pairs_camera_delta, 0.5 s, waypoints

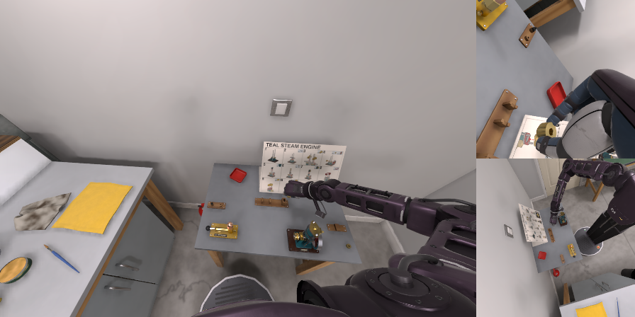R 222 161 693, 9 39 92, -95 -23 19, 6, tips 13 25 104, 13 51 106, 6 38 52, -8 36 47, -18 35 43. Base. Camera 829, 0 -66 -75

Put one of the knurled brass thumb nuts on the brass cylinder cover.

position x=+68 y=+59 z=-75 rotation rx=+0.0 ry=-13.2 rz=-14.2 grip=-6 thumb thumb_x=+1 thumb_y=+16 thumb_z=-5 index index_x=+3 index_y=-16 index_z=-6 middle middle_x=+0 middle_y=+0 middle_z=+0 ring ring_x=+0 ring_y=-1 ring_z=+1 little little_x=+0 little_y=+0 little_z=+0 | base forward=+0 left=+0 turn_left=+0.0
